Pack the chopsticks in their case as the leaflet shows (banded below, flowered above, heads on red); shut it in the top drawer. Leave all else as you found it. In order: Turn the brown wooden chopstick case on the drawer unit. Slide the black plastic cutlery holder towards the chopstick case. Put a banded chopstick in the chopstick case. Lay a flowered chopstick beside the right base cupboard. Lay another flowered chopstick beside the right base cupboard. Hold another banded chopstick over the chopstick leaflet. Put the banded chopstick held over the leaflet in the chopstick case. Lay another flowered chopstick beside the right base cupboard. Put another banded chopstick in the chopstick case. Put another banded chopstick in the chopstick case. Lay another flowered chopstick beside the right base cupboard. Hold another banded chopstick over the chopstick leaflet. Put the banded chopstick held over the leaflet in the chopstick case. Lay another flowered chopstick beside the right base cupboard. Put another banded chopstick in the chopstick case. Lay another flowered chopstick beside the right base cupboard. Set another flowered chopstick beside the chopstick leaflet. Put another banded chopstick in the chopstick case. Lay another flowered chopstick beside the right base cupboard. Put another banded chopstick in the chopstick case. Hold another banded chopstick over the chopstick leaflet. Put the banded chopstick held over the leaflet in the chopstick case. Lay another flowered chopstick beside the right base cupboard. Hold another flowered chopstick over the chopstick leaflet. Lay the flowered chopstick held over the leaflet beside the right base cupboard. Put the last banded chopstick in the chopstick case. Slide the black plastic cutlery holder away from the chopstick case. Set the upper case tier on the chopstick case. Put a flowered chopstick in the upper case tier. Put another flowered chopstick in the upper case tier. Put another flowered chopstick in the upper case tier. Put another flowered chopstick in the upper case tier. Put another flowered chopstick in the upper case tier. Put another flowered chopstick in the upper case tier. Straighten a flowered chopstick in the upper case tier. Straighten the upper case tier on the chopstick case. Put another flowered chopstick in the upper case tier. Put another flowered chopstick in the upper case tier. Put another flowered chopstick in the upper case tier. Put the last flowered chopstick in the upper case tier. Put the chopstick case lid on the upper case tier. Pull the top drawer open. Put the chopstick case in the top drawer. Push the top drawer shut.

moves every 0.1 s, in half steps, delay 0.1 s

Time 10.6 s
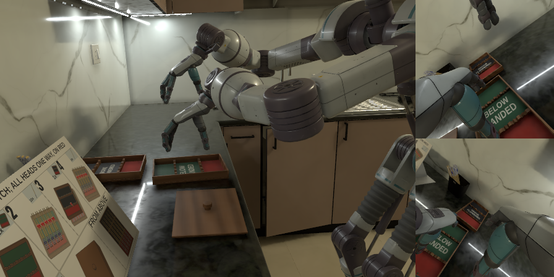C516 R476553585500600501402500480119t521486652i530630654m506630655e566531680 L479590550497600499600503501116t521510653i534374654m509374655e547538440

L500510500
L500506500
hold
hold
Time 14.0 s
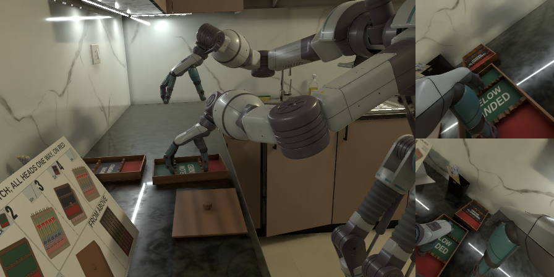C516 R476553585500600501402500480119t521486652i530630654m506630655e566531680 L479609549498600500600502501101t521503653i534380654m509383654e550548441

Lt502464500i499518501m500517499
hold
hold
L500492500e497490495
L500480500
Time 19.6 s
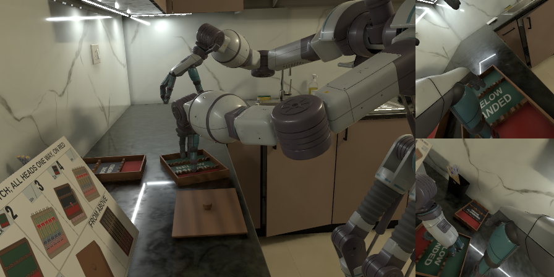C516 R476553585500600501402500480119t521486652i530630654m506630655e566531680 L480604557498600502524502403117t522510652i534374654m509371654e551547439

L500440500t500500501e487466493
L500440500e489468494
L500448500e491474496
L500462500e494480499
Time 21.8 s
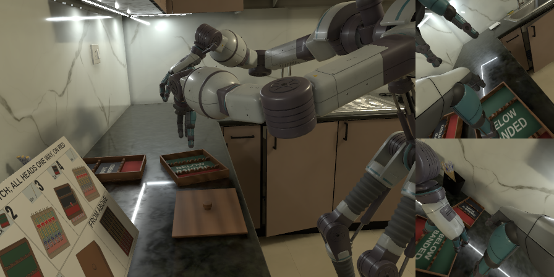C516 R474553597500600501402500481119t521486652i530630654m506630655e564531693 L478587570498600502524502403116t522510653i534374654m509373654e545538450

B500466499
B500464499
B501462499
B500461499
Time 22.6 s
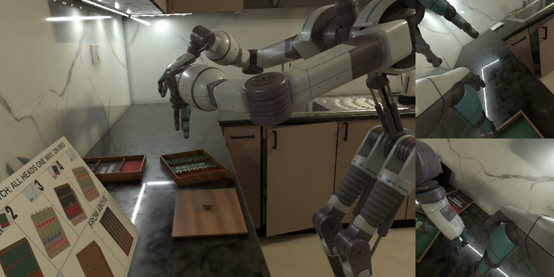C516 R468553629500600501402500481119t521486652i530630654m506630655e558531723 L471587601498600502524502403116t522510653i534374654m509373654e539538480

B501460499
B500461499
B500462499
B500464498
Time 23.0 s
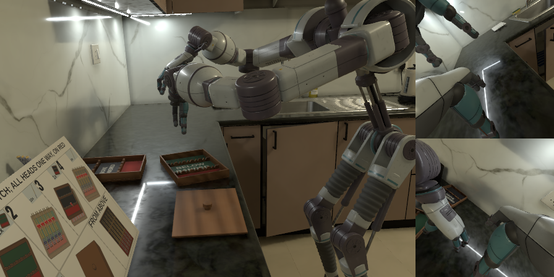C516 R465553645500600501402501481119t521486652i530630654m506630655e555531740 L468587618498600502523502403116t522510653i534374654m509373654e535538497

B500466499
B500469499
B501471499
B501474499
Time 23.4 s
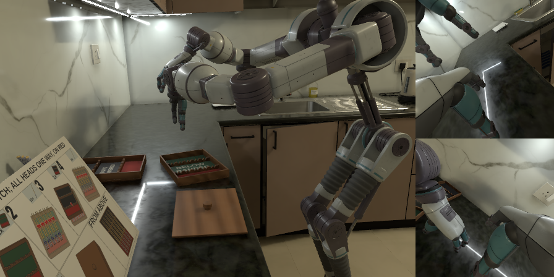C516 R462553660500600501402500482119t521486652i530630654m506630655e553531754 L466587633498600501523502403116t522510653i534374654m509373654e532538511

B500477500
B500481500
B500484499
B500488499
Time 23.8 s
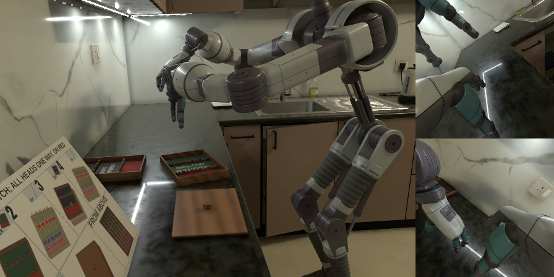C516 R460553670500600501402501482119t521486652i530630654m506630655e551531764 L464587642498600501523502403116t522510653i534374654m509373654e530538521

B500492500
B500496500
hold
hold
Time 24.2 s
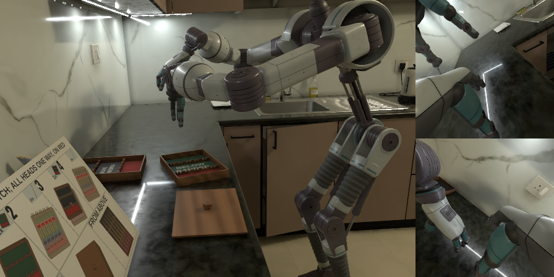C516 R460553674500600501402500482119t521486652i530630654m506630655e551531768 L463587646498600501523502403116t522510653i534374654m509373654e529538525

hold
hold
hold
E503499
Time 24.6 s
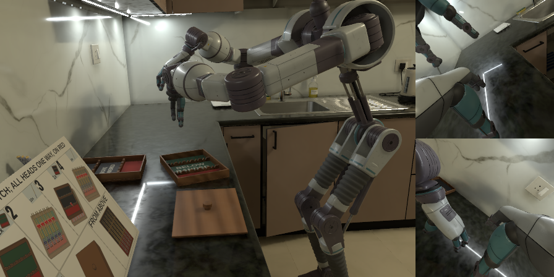C516 R460553674500600501402500482119t521486652i530630654m506630655e551531768 L463587646498600502523502403116t522510653i534374654m509373654e529538525

E519487
E547467
E574447
E584440
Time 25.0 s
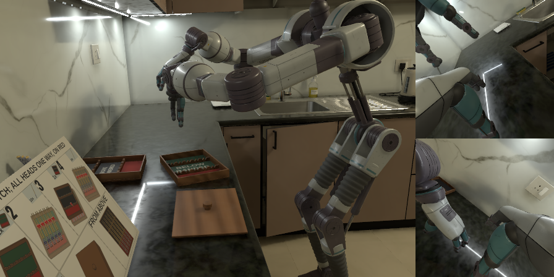C516 R460553674500600501402500482119t521486652i530630654m506630655e551531768 L463587646498600502523502403116t522510653i534374654m509373654e529538525

E571449
hold
hold
hold
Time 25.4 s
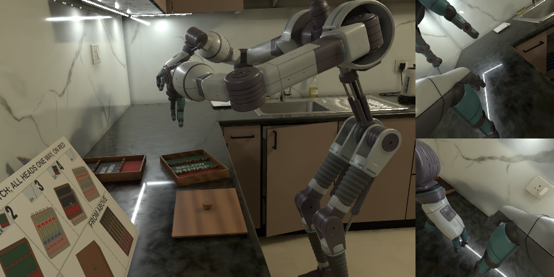C516 R460553674500600501402500482119t521486652i530630654m506630655e551531768 L463587646498600502523502403116t522510653i534374654m509373654e529538525

hold
hold
hold
hold
L485490461500490500500t500497500i499504500m500504500
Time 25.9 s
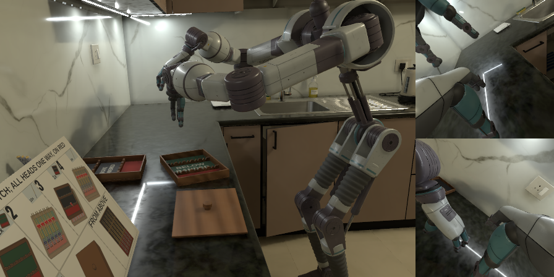C516 R460553674500600501402500482119t521486652i530630654m506630655e551531768 L463587646498600502523502403116t522510653i534374654m509373654e529538525

L470480421498482499500t500493500i499508500m500507500
L460474396498476499500t500490500i500510500m500510500
L462476397498476499500t500490500i500510500m500511500e523476439
L463476400497476501500i500510500m500511500e524474441
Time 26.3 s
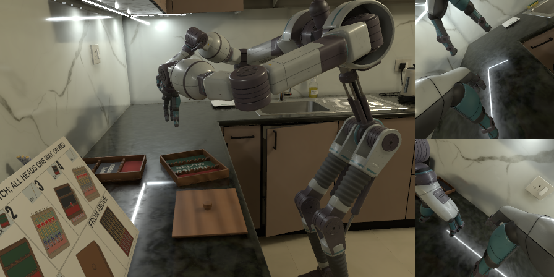C516 R460553674500600501402500482119t521486652i530630654m506630655e551531768 L457583631499600501535501406099t522502655i534383654m509382654e532536516

L463476402497476501500t499497498i500511500m500511500e524476444
L462478404498476499500t499495499i500511500m500511500e525484450
L462478401500476500500t500492500i500511500m500511500e524482451
L461478398499476502500t500490500i500511500m500511500e526480453
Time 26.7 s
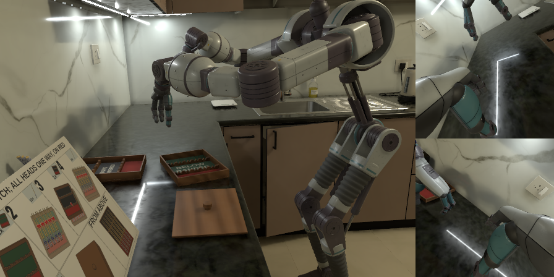C516 R460553674500600501402500482119t521486652i530630654m506630655e551531768 L449578610499600500551500414079t521495653i534397655m509395654e537531505

L461480398499476502500t500489500i500511500m500511500e525482457
L462480401500476500500t500488500i500510500m500511500e525484461
L462482401500478500500t500489500i500505500m500505500e524484463
L463482400499476502500t500489500i500504500m500504500
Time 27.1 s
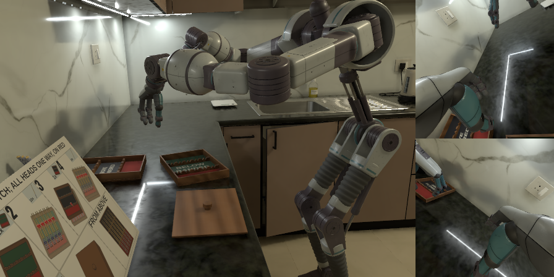C516 R460553674500600501402500482119t521486652i530630654m506630655e551531768 L441574589499600500565501424052t521482653i533410655m509409654e542528496

L463482400499476502500t500499500
L463482400499476502500t501491499i500507499m500507499
L463484400499476502500t500500501i500501500m500501500e519484474
L462486401501476503500t500496500i500499500e518484476
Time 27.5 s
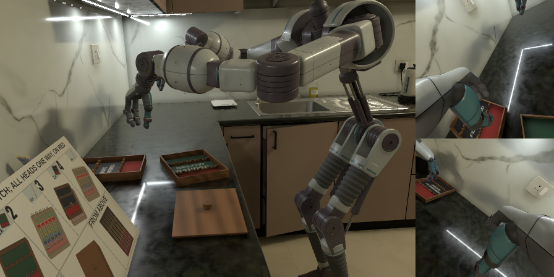C516 R460553674500600501402500482119t521486652i530630654m506630655e551531768 L433570569498600499577501436040t522474653i533415654m509414654e547525489

L463484400501476503500e517486478
L463486400501476503500e515490481
L461486398500476504500e513488484
L461486398500476504500e510488488
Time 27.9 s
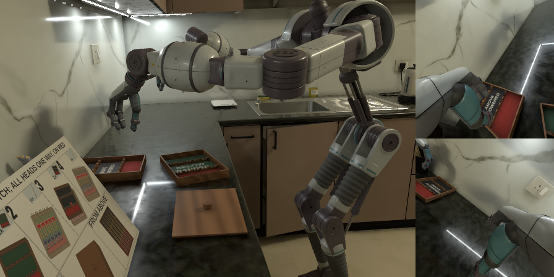C516 R460553674500600501402500482119t521486652i530630654m506630655e551531768 L425567548497600500587503450040t521472653i533412654m509412654e551522485

L463486400501476503500e509490489
L463488400502476504500e505492492
L463490400501476506500e504492493
L463488400501476506500e499490497
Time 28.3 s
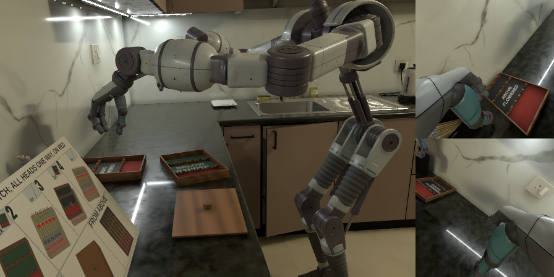C516 R460553674500600501402500482119t521486652i530630654m506630655e551531768 L417565527495600501594505466040t521472653i533412654m509412654e552520482

L463492400500476504500e496492502
L463492400500476504500e492492505
L463492402501476506500e488490507
L466494409501478506500
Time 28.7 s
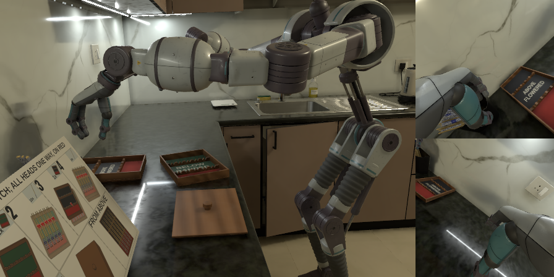C516 R460553674500600501402500482119t521486652i530630654m506630655e551531768 L409563506492600501598508482040t521472653i533412654m509412654e551518483

L471494424500482504500
L483504456501490503500
L493512486499496502500
L497516501
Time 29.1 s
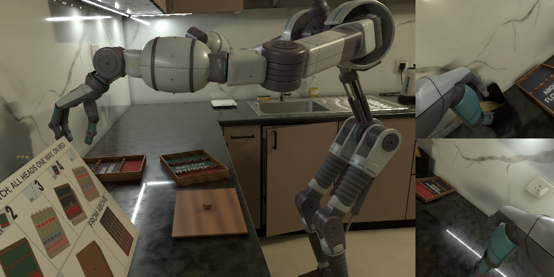C516 R460553674500600501402500482119t521486652i530630654m506630655e551531768 L404563492490599502599510493040t521472653i533412654m509412654e549517485

L499510502
L500506500
hold
hold
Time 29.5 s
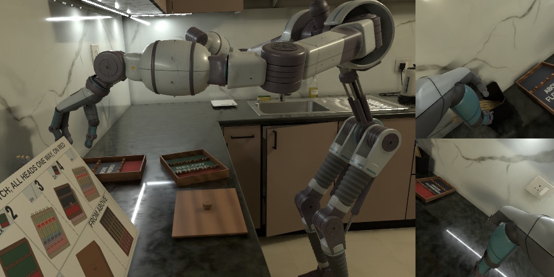C516 R460553674500600501402500482119t521486652i530630654m506630655e551531768 L404565493490599501599510493040t521472653i533412654m509412654e549518485

hold
L491530499500504500500
L482560498500508500500
L479572499500508500500
L482558498500506500500
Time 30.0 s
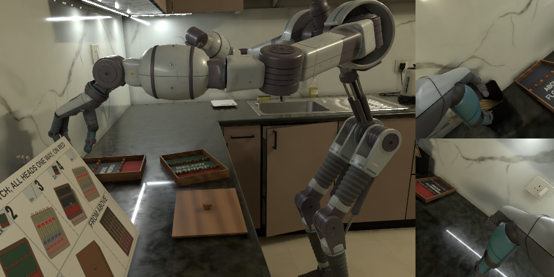C516 R460553674500600501402500482119t521486652i530630654m506630655e551531768 L403570492490599501599510490040t521472653i533412654m509412654e547521488

L490540501
L497530501
L499524502
L497524501e497502505
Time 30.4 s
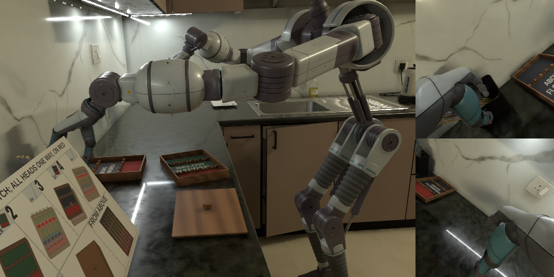C516 R460553674500600501402500482119t521486652i530630654m506630655e551531768 L400580492490600501599510488040t521472653i533412654m509412654e544525493

L497526501e497504505
L497524498
hold
L500506500
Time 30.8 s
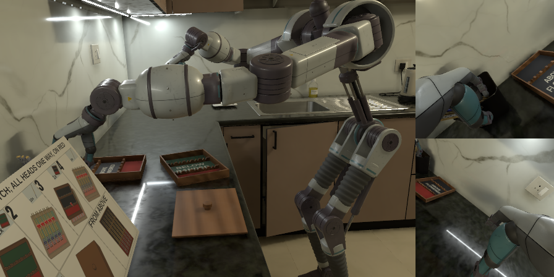C516 R460553674500600501402500482119t521486652i530630654m506630655e551531768 L399585492490600501599510488040t521472653i533412654m509412654e543527494

hold
hold
Lt500499500i500501500m500501500
Lt500496500i500504500m500505500
hold
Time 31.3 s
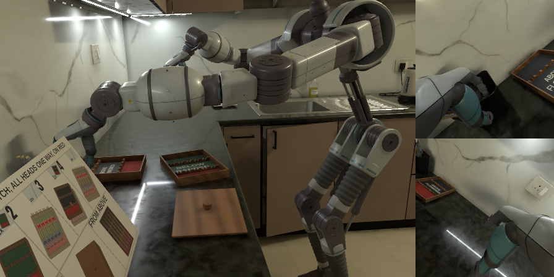C516 R460553674500600501402500482119t521486652i530630654m506630655e551531768 L399586492490599501599510488040t521472653i533412654m509412654e543527495

Lt500496500i500504500m500505500
Lt500497500i500504500m500505500
Lt500497500i500504500
Lt500497500i500504500m500505500
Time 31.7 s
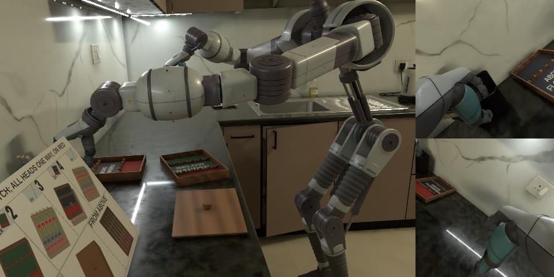C516 R460553674500600501402500482119t521486652i530630654m506630655e551531768 L399586492490599501599510488030t522468653i533417654m509418654e543527495

Lt500496500i500504500m500505500
Li500504500m500505500
Lt500496500i500505500m500505500
Lt500496500i500505500m500505500
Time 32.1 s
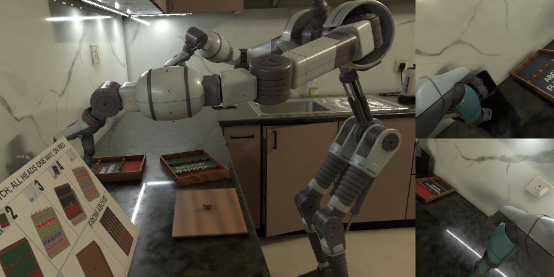C516 R460553674500600501402500482119t521486652i530630654m506630655e551531768 L399586492490599501599510488021t522464653i533422654m509424654e543527495

Lt499496500i500505500m500505500
Lt499496500i500505500m500505500
Lt500496500i500505500m500505500
Lt500496500i500505500m500505500
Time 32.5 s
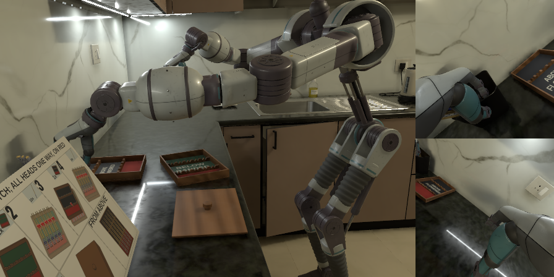C516 R460553674500600501402500482119t521486652i530630654m506630655e551531768 L399586492490599501599510488010t521460653i534428655m509430654e543527495

Lt500496500i500505500m500504500
Lt500496500i500505500
Lt500498499i500501499m500500499
Lt501494498i499502499m500502499
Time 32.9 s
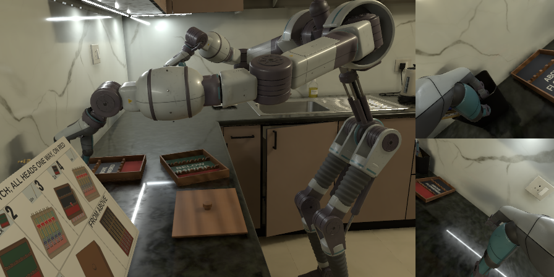C516 R460553674500600501402500482119t521486652i530630654m506630655e551531768 L399586492490599501599510488001t521456653i534434655m509435655e543527495

Lt501489496i499503497m499504497
Lt501488496i499505498m499505497
Lt501488496i499506498m499506497
hold
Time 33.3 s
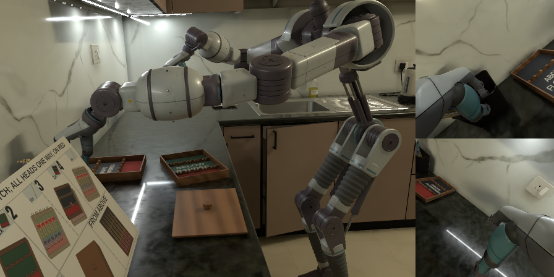C516 R460553674500600501402500482119t521486652i530630654m506630655e551531768 L399586492490599501599510488000t522454652i534434654m508435653e543527495

L502498501
L507498504500498500500
L515498510500496500500
L528498516500492500500
L536498521500488500500
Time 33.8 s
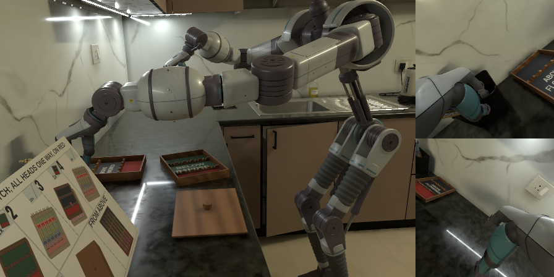C516 R460553674500600501402501482119t521486652i530630654m506630655e551531768 L401586493490599501599510489000t522454652i533434654m508436654e545527492

L543500526500486500500
L546498528502486501500
L550498530500486500500e544496457
L550498530500486500500e539494461
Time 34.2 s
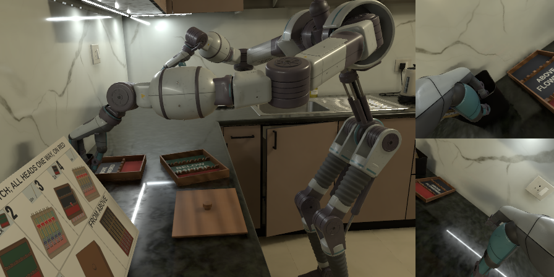C516 R460553674500600501402500482119t521486652i530630654m506630655e551531768 L409586498489599500599511498000t521454652i533435654m508436654e554528483

L549498532500484500500e535496468
L549500532501484498500e533502474
L547498530501486498500e529500478
L546500528501486498500
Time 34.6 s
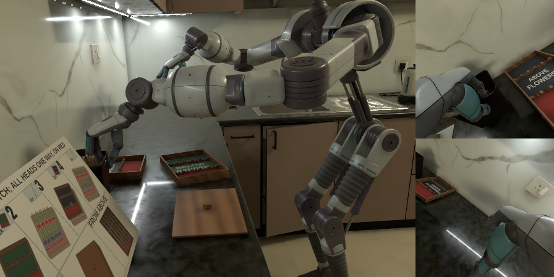C516 R460553674500600501402500482119t521486652i530630654m506630655e551531768 L419586504489599499599511510000t521454652i533435654m508436654e562528476

L541500524500488500500
L534498522500490500500
L523500515501492498500
L517500511501494498500
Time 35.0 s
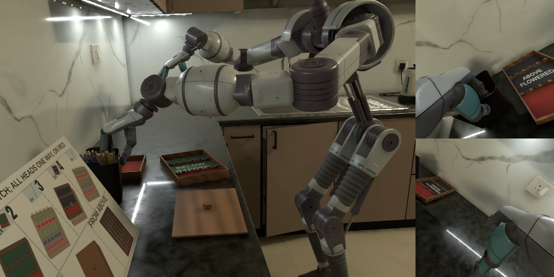C516 R460553674500600501402500482119t521486652i530630654m506630655e551531768 L428586509489599498598511519000t521454652i533435654m508436654e568529472

L510500507
L507498504
hold
hold
